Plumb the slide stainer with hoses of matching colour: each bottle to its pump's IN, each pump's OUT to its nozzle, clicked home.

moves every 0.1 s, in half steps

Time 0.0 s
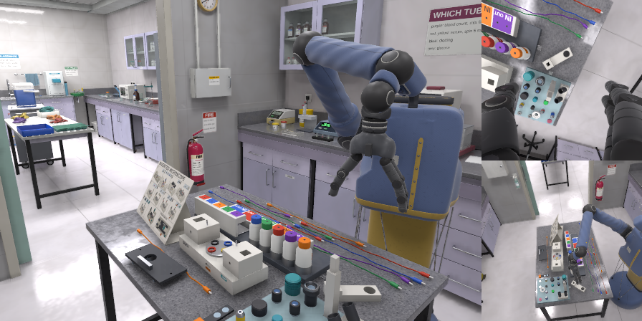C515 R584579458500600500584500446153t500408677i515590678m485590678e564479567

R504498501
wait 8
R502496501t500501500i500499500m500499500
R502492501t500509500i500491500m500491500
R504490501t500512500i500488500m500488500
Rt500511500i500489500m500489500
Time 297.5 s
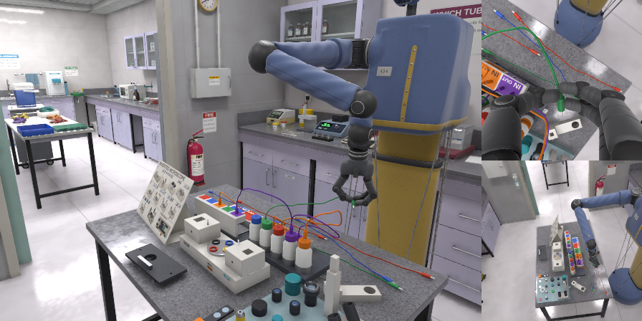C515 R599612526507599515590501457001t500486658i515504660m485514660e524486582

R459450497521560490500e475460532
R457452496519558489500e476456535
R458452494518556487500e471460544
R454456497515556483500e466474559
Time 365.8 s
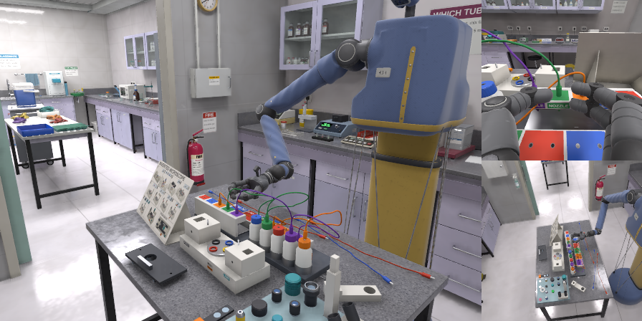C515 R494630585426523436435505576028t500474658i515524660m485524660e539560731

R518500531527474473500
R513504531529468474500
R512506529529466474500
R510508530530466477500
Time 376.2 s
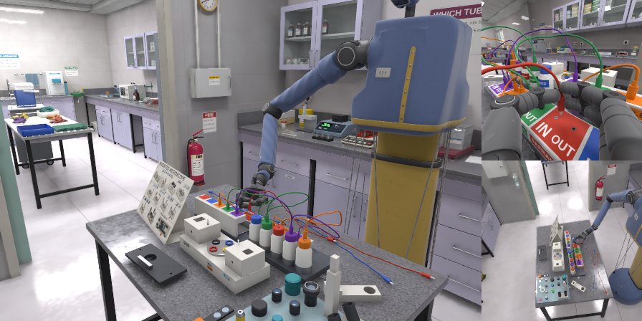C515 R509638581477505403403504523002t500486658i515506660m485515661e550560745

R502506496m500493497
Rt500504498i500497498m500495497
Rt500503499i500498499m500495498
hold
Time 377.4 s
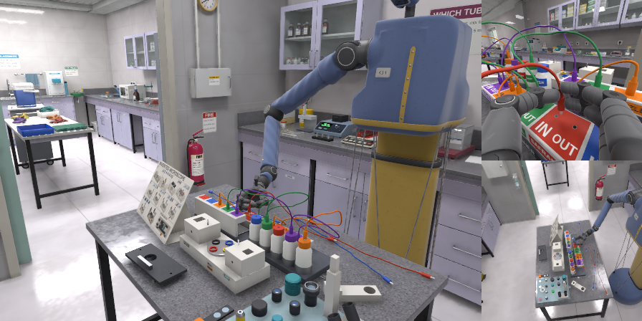C515 R508640581474505404404503526003t500486659i515506660m485515661e552562745

R515502497
R516506495
R510506494e502508492
R505504496e499504493
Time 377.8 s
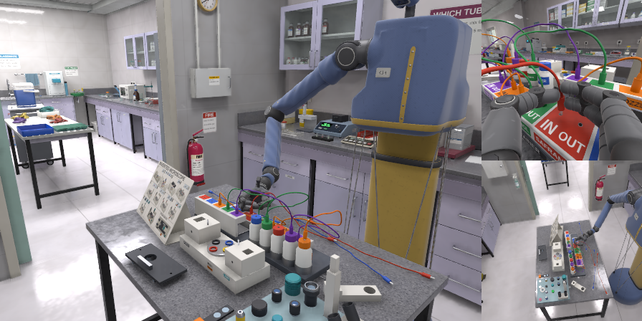C515 R511641580473505404404503527003t500486659i515506660m485515661e553564744

R503502495e498504495
R503502495
R502500496
R502500496
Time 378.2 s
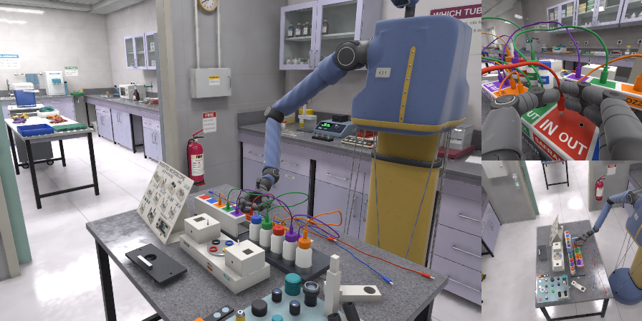C515 R510642579473505404404503527003t500486659i515506660m485515661e553565743

R502502496
R502502496
hold
R503500499
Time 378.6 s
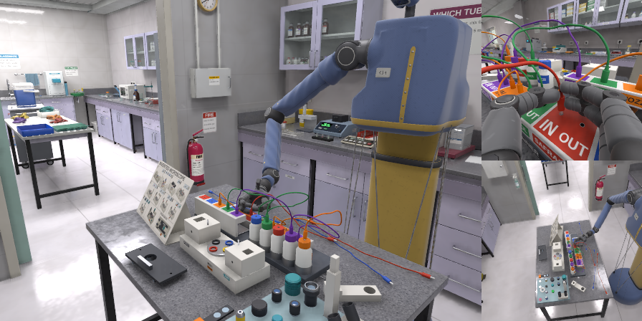C515 R510643578473505404404503527003t500486659i515506660m485515661e553566742

Rt500504498i500497498m500494497
Rt500505498i500496498
Rt500506497m500493497
Rt500507496i500495497m500492496
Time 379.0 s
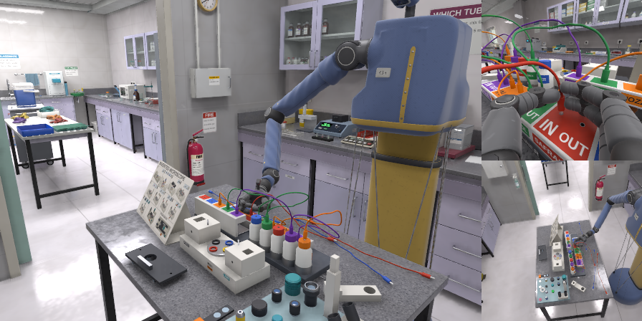C515 R510643578473505404404503527002t500486659i515506660m485515661e553566742

R503500499t500508496i500494497
R502500496
R502502496t500507496
hold
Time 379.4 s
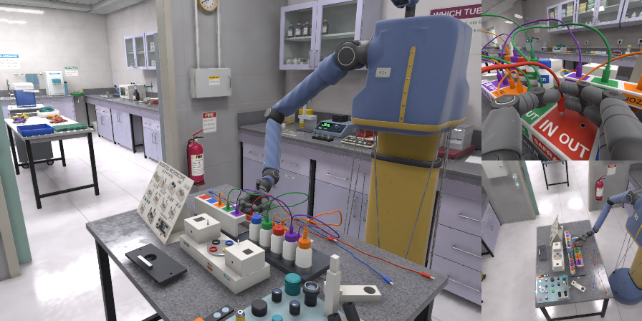C515 R510643578473505404404503527001t500486658i515506660m485515661e553566742

hold
R503502504t500509495i500493495m500490495
R502504505t500512493i500490494m500487494
R502506505t500513492m500487493
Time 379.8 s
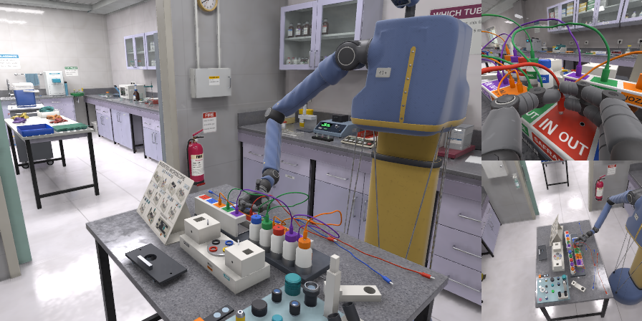C515 R510644578473505404404503527000t500487658i515505660m485514661e553566742

R503508504500502500500i500490494
R503508504
R501504503500500500500
hold
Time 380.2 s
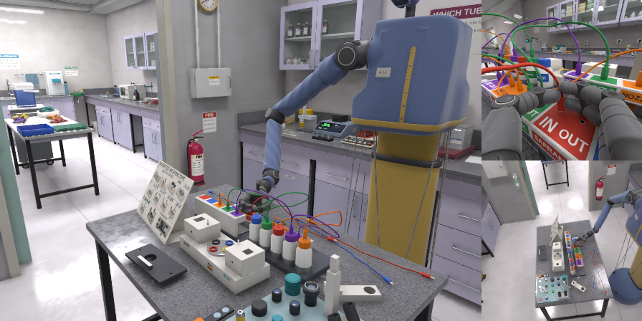C515 R510644579473505404404504527000t500487658i515504660m485514661e554567742

Rm500487493
R502504501
R504510502
R504518502
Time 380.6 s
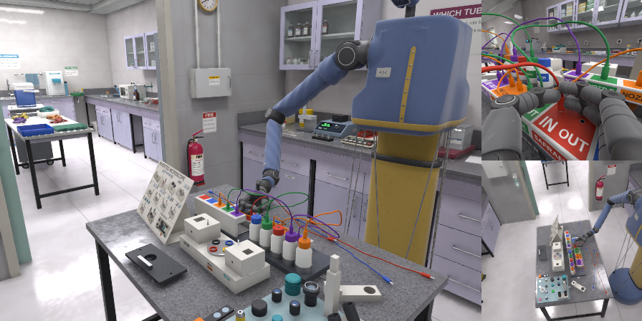C515 R510645578473504404404504527000t500487658i515504660m485514661e554567742

R503524504
R503526504
R504520502
R503520504
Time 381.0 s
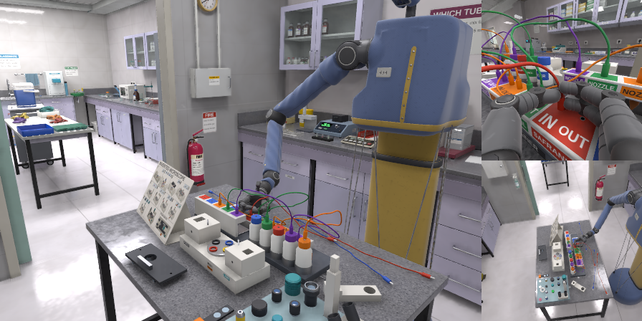C515 R510646579473504404404504527000t500487658i515505660m485514661e555568741

hold
R504518505
R503508504
R503498504
R504496502
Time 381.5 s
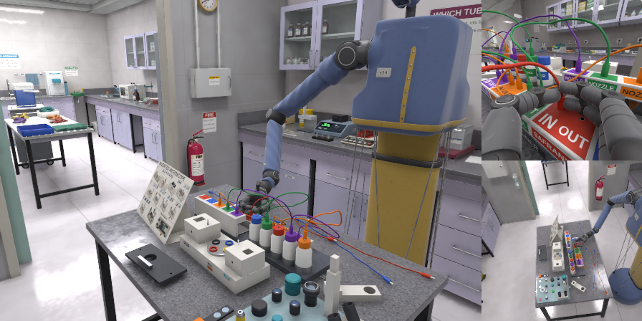C515 R510646579473505404404504527000t500486658i515505660m485514661e554567742

hold
hold
Rt500512493i500492495m500489494
Rt500505496i500501497m500495496
R502496501t500497499i500510499m500501498
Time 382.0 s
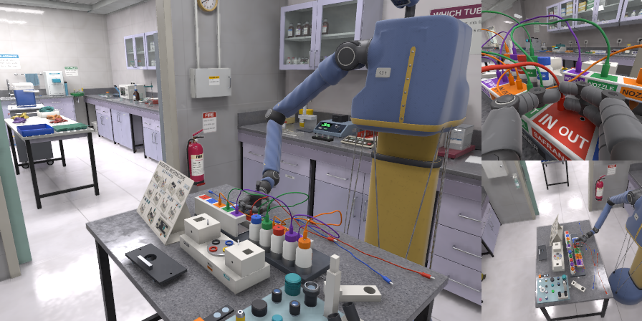C515 R510646579473505404404504527001t500487658i515505660m485514661e554567742

Rt500494500i500512500m500504499
Ri500512501
R504496502t500495501i500507501
R504494505t500499500i500502500
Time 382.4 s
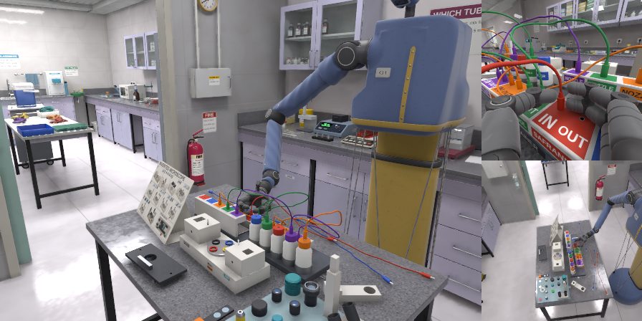C515 R510645579473505404404504527015t500481658i515518660m485517660e554567742

R504492509
R506490514t500501500i500499500
R509488522500498500500t500496500i500504500m500504500
R509482527500488500500t500493500i500507500m500507500
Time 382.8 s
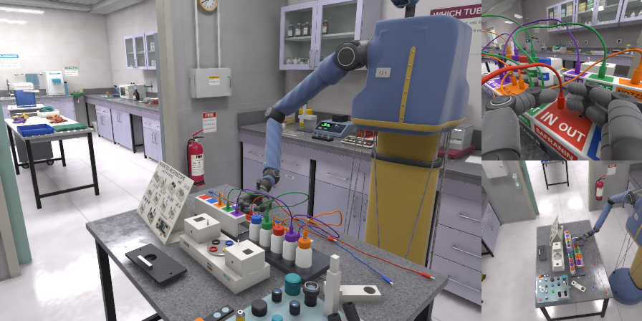C515 R511644582473505404404504527016t500480658i515518660m485518660e554565745

R509476527502476501500e462444512
R510472525506466501500e446426509
R512470524510458498500e441418506
R512468524512454499500e441416501
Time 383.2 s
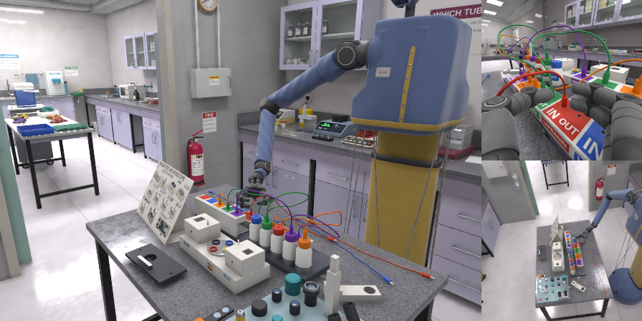C515 R513639588495509400400503505028t500474658i515525660m485525660e544550747

R513468522513454500500e442418495
R515466519514454503500
R518466518516454504500
R519466516515456505500
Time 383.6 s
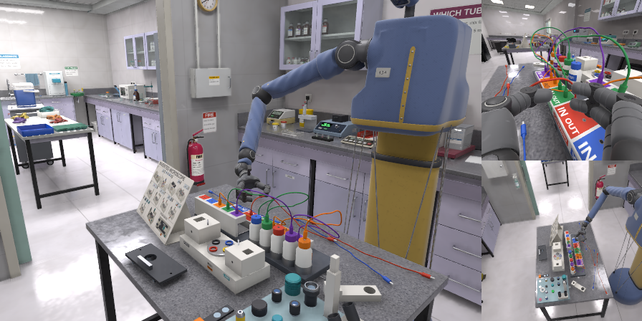C515 R517633592527519406404503473029t500474658i515525660m485525660e533534746

R520466514515458505500
R521468511514460507500
R521470506514462507500
R523472503513462509500
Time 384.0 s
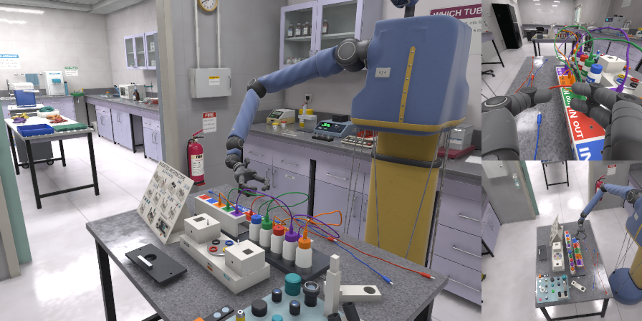C515 R522627595550530419414503448029t500474658i515525660m485525660e526525741

R524472501515462510500
R527472500514462512500
R530474498513462514500
R534474495513460514500
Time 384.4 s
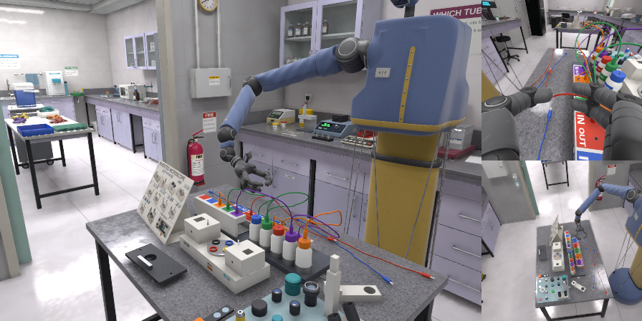C515 R527623596566541437430502428029t500474658i515525660m485525660e520521733

R536474491512458515500
R538476488513456518500
R545478482512454520500
R547478479511452522500
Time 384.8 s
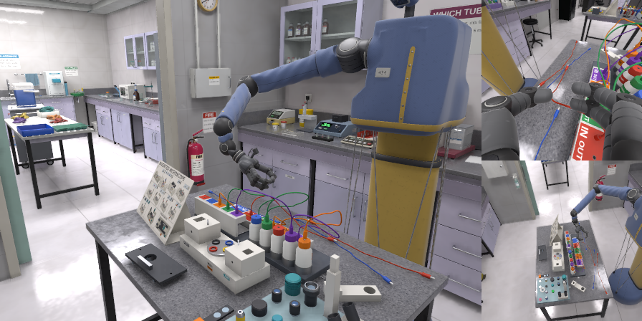C515 R535619595575555462454501411029t500474658i515525660m485525660e513522719

R548482477510452525500
R549488474509452527500
R552492468507452526500
R554496465504452527500
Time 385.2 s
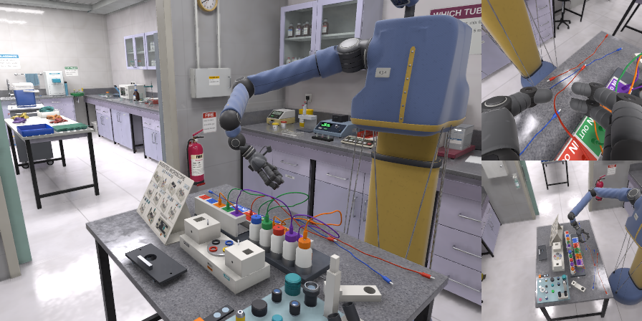C515 R545617590571569491486501401029t500474658i515525660m485525660e506523699

R553498462502452528500e472484387
R554502460498452526500e470462382
R554506460495452527500e474454379
R557512459494452529500e481454378
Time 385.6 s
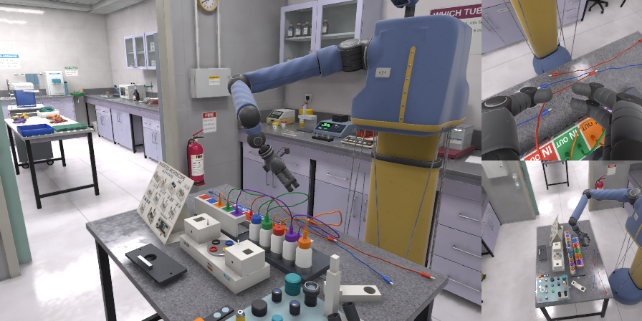C515 R555619582556582512521500402029t500474658i515525660m485525660e501517675

R555514458491452527500e487450376
R555518458489452526500e494448376
R554522460487452525500e500444377
R554526460485452521500e508436369
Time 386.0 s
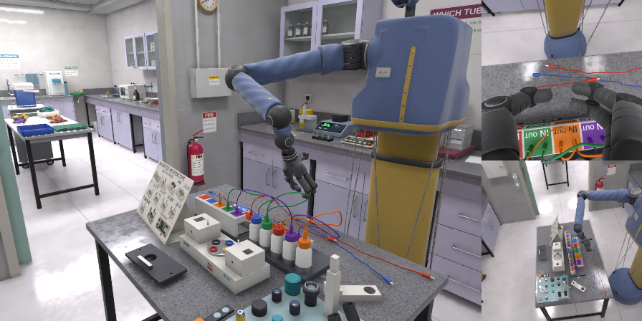C515 R566624574532592521554501416029t500474658i515525660m485525660e499506647

R551530461483450520500e514460388
R549532462479448519500e520492407
R549536466478448516500
R546538472478448513500
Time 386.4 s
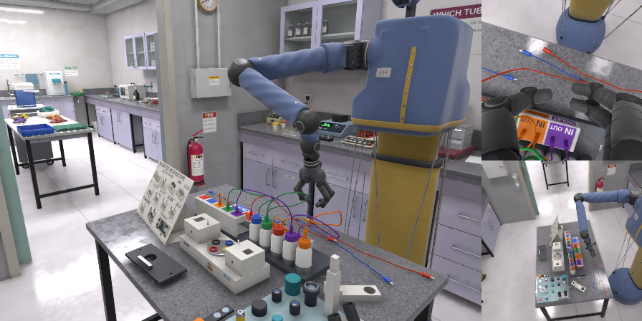C515 R575632565512598517582500443029t500474658i515525660m485525660e503502625

R544538475477446511500
R539540477477444511500
R534542481478442507500e513546493
R533544483486440502500
